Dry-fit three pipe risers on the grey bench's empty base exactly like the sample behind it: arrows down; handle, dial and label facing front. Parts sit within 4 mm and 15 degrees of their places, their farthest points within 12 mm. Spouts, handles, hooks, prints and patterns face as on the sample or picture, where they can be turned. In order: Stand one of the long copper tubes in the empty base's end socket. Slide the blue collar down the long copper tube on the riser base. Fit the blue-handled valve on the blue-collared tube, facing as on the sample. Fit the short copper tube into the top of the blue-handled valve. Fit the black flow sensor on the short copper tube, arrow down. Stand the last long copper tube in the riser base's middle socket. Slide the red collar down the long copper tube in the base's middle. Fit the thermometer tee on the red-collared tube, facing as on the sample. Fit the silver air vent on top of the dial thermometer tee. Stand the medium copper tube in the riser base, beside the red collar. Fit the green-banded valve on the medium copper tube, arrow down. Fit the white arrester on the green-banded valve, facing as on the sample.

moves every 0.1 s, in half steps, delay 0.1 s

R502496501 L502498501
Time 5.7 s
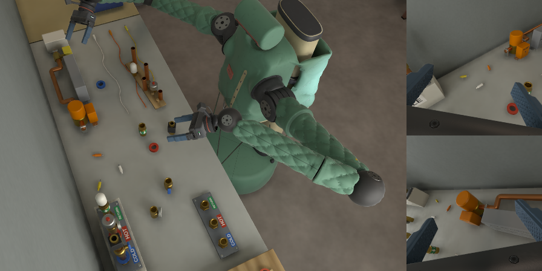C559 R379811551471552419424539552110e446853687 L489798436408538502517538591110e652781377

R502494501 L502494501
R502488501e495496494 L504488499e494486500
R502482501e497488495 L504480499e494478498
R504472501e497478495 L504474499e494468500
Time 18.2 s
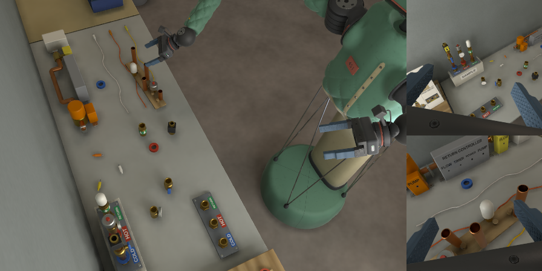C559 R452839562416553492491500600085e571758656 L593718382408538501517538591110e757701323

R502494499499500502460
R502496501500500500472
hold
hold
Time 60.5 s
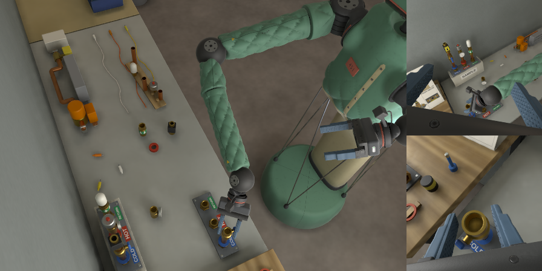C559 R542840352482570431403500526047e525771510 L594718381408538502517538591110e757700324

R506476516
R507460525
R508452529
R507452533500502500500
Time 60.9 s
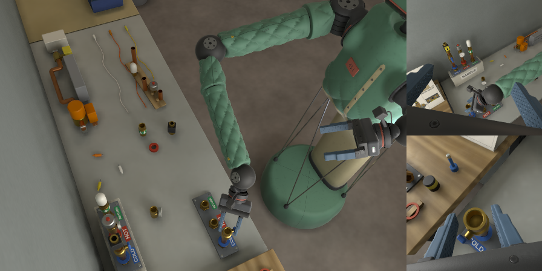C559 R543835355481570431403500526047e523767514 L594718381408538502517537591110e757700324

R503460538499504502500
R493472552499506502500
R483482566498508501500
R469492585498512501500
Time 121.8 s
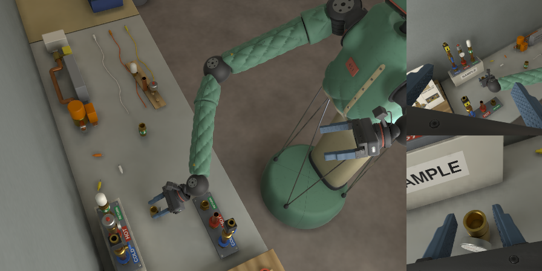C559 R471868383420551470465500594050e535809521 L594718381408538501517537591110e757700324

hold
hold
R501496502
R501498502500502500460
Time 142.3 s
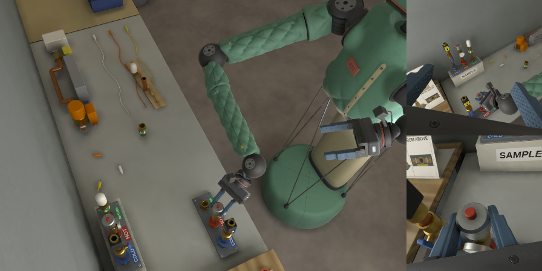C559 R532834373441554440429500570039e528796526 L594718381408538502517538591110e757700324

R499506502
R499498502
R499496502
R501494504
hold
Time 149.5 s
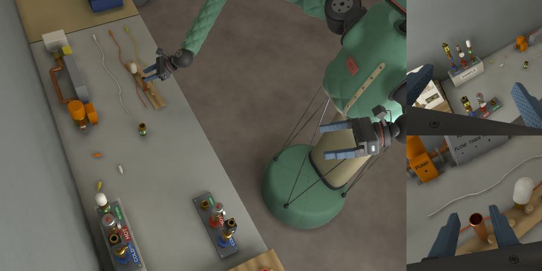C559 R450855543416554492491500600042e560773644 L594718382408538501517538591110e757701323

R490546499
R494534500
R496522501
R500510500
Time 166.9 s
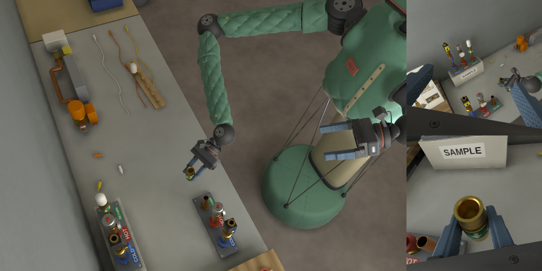C559 R508844409440554441430500571034e526793567 L594718381408538501517537591110e757701323

R565488425498478499500
R555500441500482500500
R543506454499486502500
R526514474499490502500
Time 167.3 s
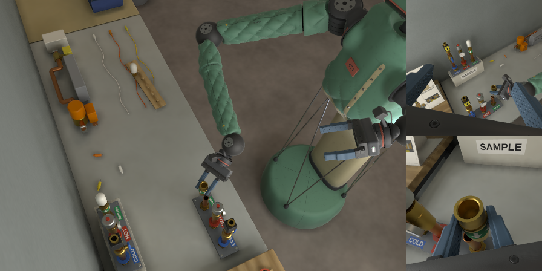C559 R520843394449554433420500560034e525792554 L594718381408538501517538591110e757701324

R517516486498492499500
R507510498
hold
hold
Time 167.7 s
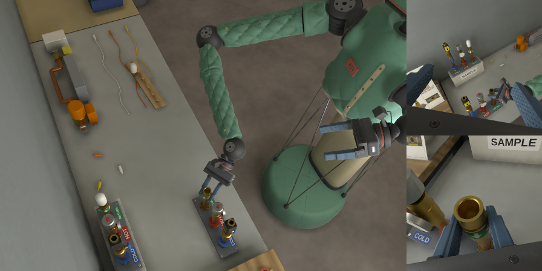C559 R523846391452554431418500557034e525794551 L594718381408538501517538591110e757700324

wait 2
R501498504
R501502504
R501508504502498501500
R501512504
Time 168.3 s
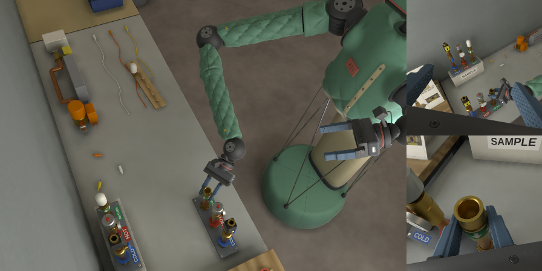C559 R523846391452554431418500557034e525795551 L594718381408538502517537591110e757701324

R501516504500500500500
R503520505
R501524504
R501526502
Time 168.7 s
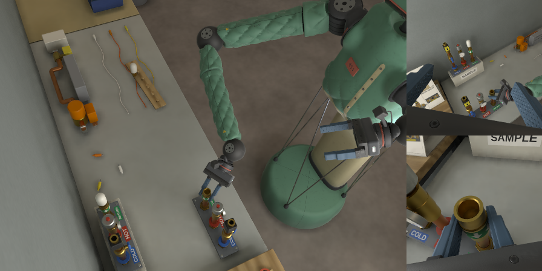C559 R523849391452554431417500556034e526796551 L594718381408538502517538591110e757701324

R499528502
R499528504
hold
hold
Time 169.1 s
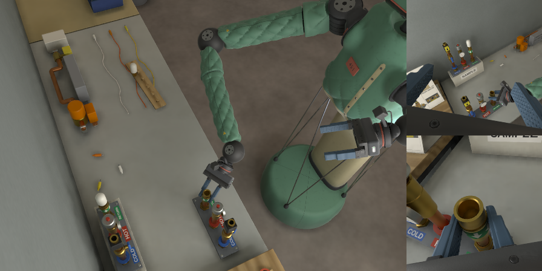C559 R523853391452554430417500556034e527799551 L594718381408538502517538591110e757700324

R501506502
R501496502
hold
R501494504
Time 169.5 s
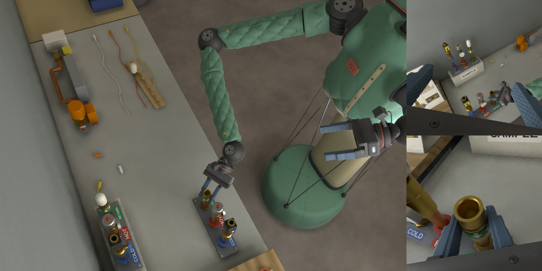C559 R523853391452554431417500556034e527798551 L594718381408538502517537591110e757700324

hold
hold
R501496502499500502518
hold
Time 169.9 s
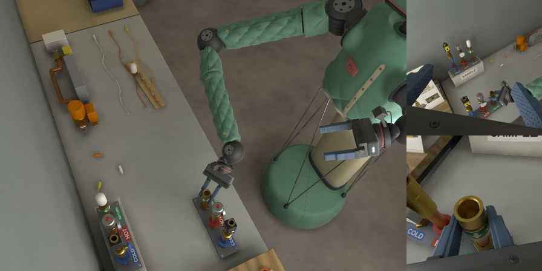C559 R523853391453554430417500556034e527798551 L594718381408538502517538591110e757701324

R501496502502500501500
hold
hold
hold
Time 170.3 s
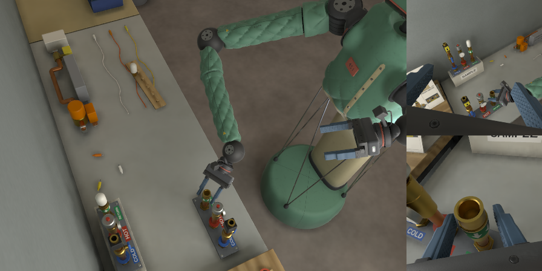C559 R523852391452554431417499556052e527798551 L594718381408538502517538591110e757701324

hold
hold
hold
R501496504
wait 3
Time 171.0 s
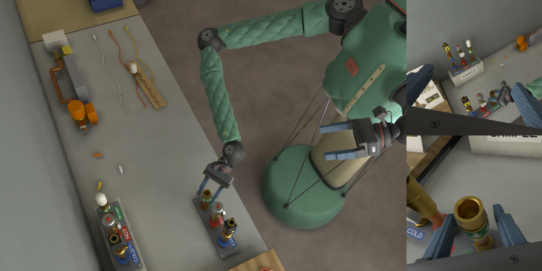C559 R523852391452554431417499556052e527798551 L594718381408538502517538591110e757701324

R505490510
R511482518
R517474528
R522470533
R518470530
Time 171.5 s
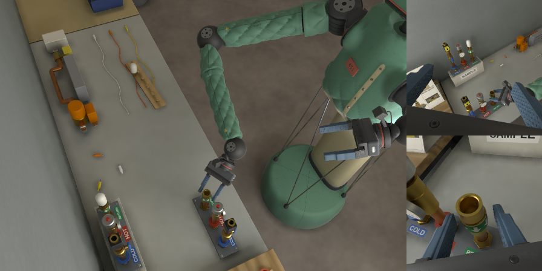C559 R525849395452554431417499556052e526796556 L594718381408538502517537591110e757701324

R513474529500502500500
R500478535500504500500
R490482547498506499500
R475484566498510499500
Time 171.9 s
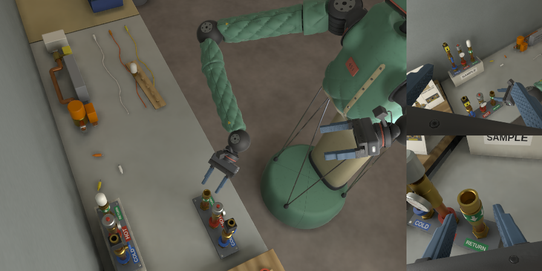C559 R527845400452554432418499557052e526794560 L594718381408538502517538591110e757701324

R466488580500512500500
R456488593500514500500
R450492600500514500500
R445496605500514500500
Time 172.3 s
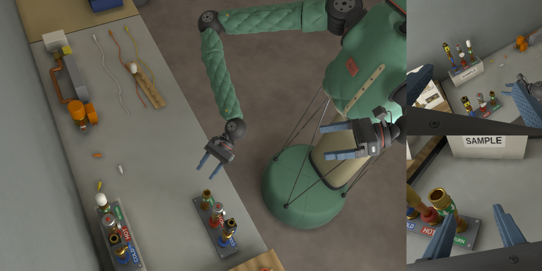C559 R521842416446554435423500564052e527792574 L594718381408538502517538591110e757701324

R443498602499514502500
R443500604499516502500
R443500604500516500500
R443500604500516500500
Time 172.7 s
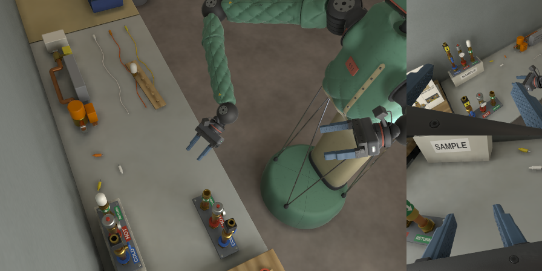C559 R509842437439554441430499572052e531789593 L594718381408538502517537591110e757701323

R443500602500516500500
R443502604500516500500
R441500604500516500500
R443500602500516500500e528476562
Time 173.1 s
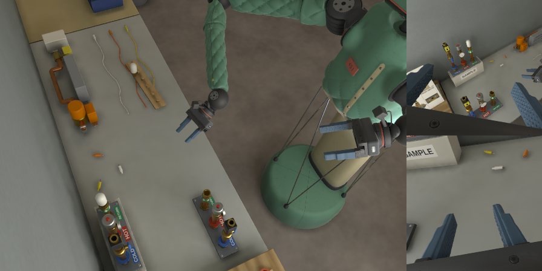C559 R497843458433554449439500579052e537785609 L594718381408538502517537591110e757701323

R443500602500514500500e529474558
R443502602499514502500e529476556
R443502604499516502500
R442502606500516500500
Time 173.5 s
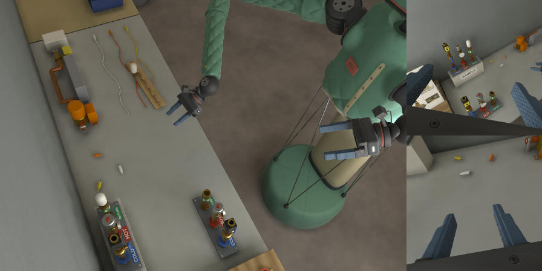C559 R483844481428553457448500586052e546778626 L594718381408538502517538591110e757701323

R443498604500516500500
R445500603500516500500
R445500603500516500500
R445500603500516500500
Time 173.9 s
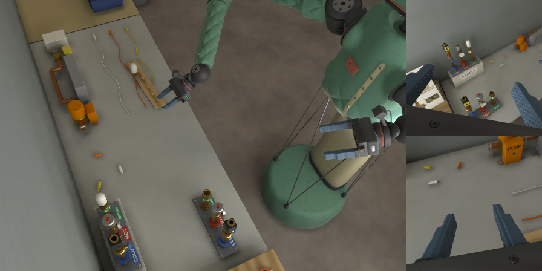C559 R472844500424554464457500590052e552775634 L594718382408538502517538591110e757701323

R443500602500516500500
R444500600500514500500
R445498603499514502500e520480525
R445500603499516502500
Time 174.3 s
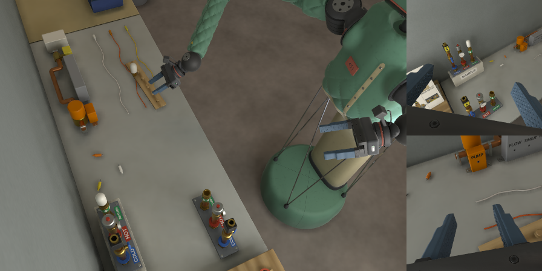C559 R460845521420554472467500594052e558772642 L593718382408538502517538591110e757701323

R445500603500516500500
R446504601500516500500
R446504601500516500500
R450508594500514500500
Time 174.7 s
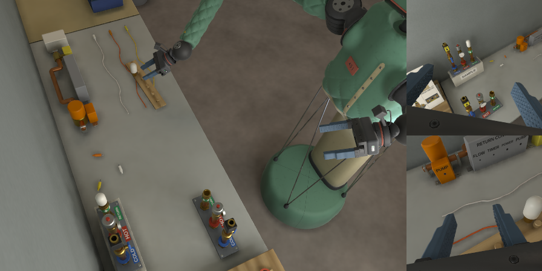C559 R447846545417553482479500598052e564768648 L593718382408538501517538591110e757701323

R457510585500512500500
R465514571500512500500
R471516556502510501500
R484516535502506501500
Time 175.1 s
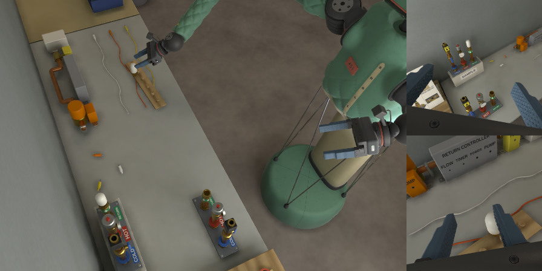C559 R438849561416554489487501599052e565767650 L593718382408538501517538591110e757701323

R493514519499504502500
R498506506
R502500501500502500500
hold
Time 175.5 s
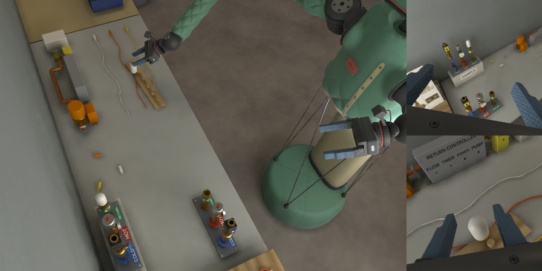C559 R435852566416553491490501600052e565769649 L593718382408538501517538591110e757701323

hold
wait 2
R503496497
R504496495
hold
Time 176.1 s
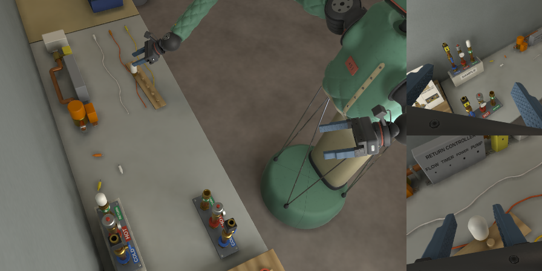C559 R436852566416554492491500600052e565769649 L593718382408538501517538591110e757701323

hold
hold
R500504500
R498516499
R494530498
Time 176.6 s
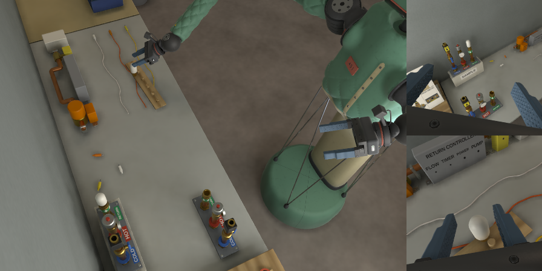C559 R435853565416554492491500600052e564769649 L593718382408538501517538591110e757701323

R490542497501500502500e478520475
R488546497
R490546497
R494536500
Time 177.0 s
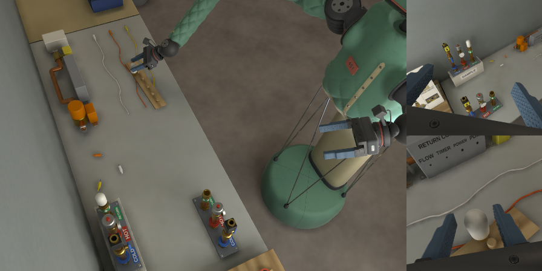C559 R433863565415553492491500600052e561772645 L593718382408538501517538591110e757701323

R498524499
R500508500
hold
R502496499
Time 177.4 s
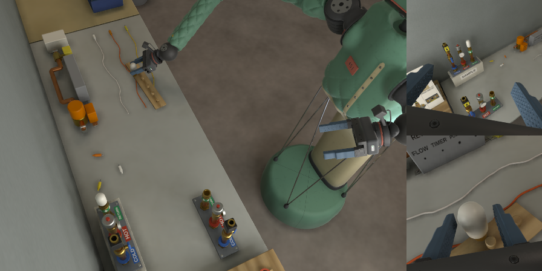C559 R432868565415553492491500600052e560776643 L593718382408538501517538591110e757701323

hold
R502498499500500500460
R502496501500500500460
R502496499500500500460
R502494499500500500490
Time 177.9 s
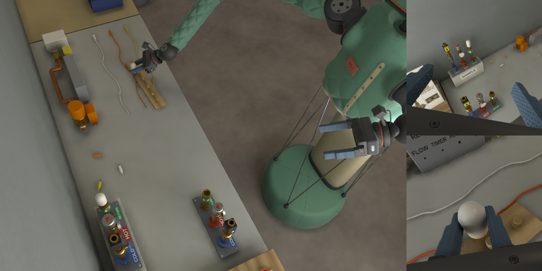C559 R432868565415553492491500600031e560776643 L593718382408538501517538591110e757701323

R504494499500500500490
R504494501500500500490
hold
hold
R502496499
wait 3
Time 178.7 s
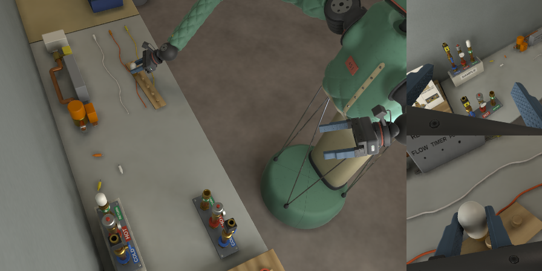C559 R432868565416553492491500600031e560776643 L593718382408538501517538591110e757701323

R502484499
R502472499
R504456495
R510448486500498500500
R521446464500494500500
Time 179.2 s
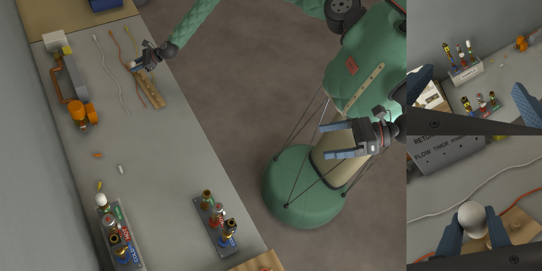C559 R432864565416553492491500600031e561774644 L593718382408538501517538591110e757701323

R531452442500492500500
R542456419500490500500
R551462404500490500500
R555466397499490502500
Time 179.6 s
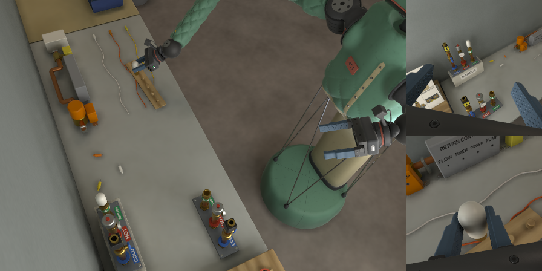C559 R437854554416553488486500599031e561771645 L593718382408538501517538591110e757701323

R555468395499490502500e473508471
R554472399500490500500e470504468
R555474397500490500500
R555476395500490500500
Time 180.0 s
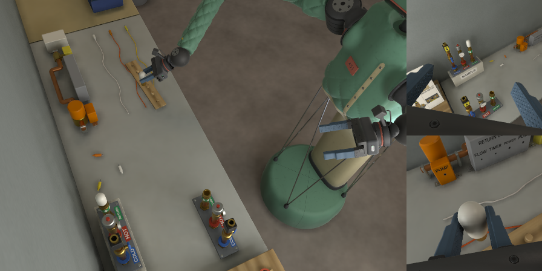C559 R448849533417553482479500598031e557772642 L593718382408538501517538591110e757701323

R555476395500490500500
R555476395500488500500
R555476397500488500500
R557476398500490500500
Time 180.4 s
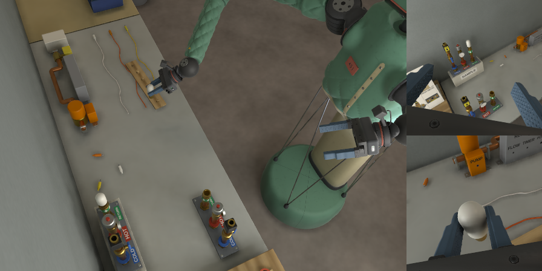C559 R460844511419553476472500596031e552775635 L593718382408538501517538591110e757701323

R557476398500490500500e460516443
R555478397499490502500e459514440
R555478397499490502500
R554476399500490500500
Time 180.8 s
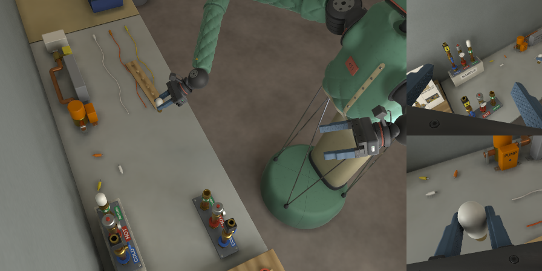C559 R471840490421553470465499594031e545778624 L593718381408538501517538591110e757701323

R557476396498488499500
R555476397498488499500
R556478400500490500500
R556476400500490500500e462512414
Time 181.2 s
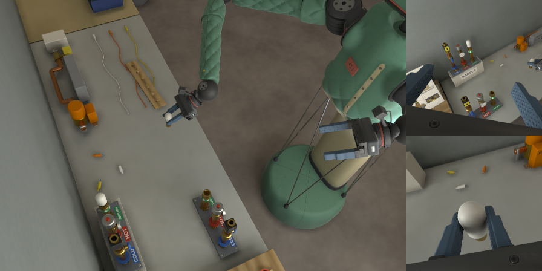C559 R482836468423553464458500591031e538781611 L594718381408538501517538591110e757701323

R557476398500490500500
R554476399500490500500
R554478399500490500500
R554476399499490502500
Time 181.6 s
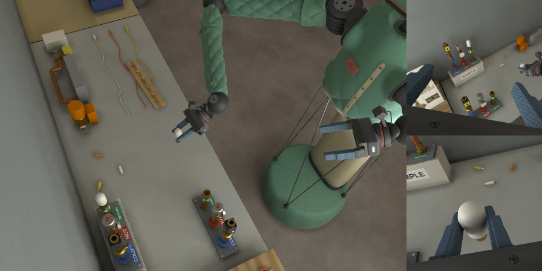C559 R493832447426553459451500587031e531784594 L594718381408538501517538591110e757701323

R556476400499490502500
R556478402498490499500e478506402
R556478400498488499500
R556480402500488500500
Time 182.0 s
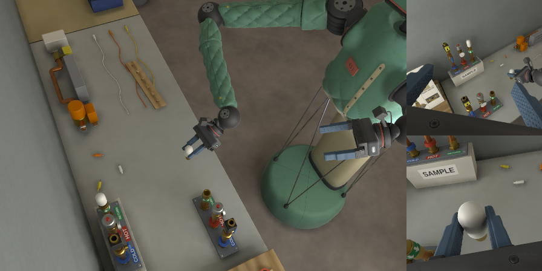C559 R505828425429553454445500584031e526786575 L594718381408538501517538591110e757701323

R556484402500490500500
R552488407500490500500
R548496412500490500500
R542504429498492499500
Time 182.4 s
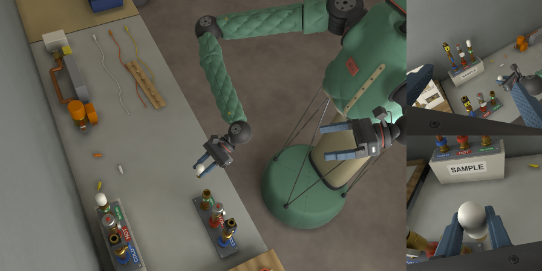C559 R516825405432553449439499579031e523788555 L594718381408538501517537591110e757701323

R532512447498494499500
R519518470
R511518484499496502500
R505512497
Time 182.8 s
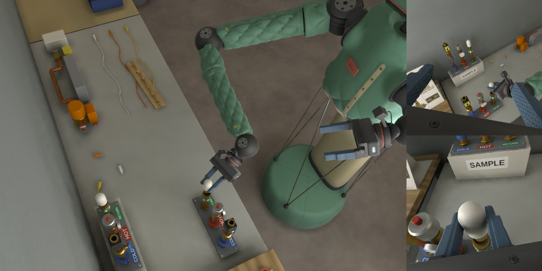C559 R522828392435553445436500577031e524790544 L594718381408538501517538591110e757700324

hold
hold
hold
hold
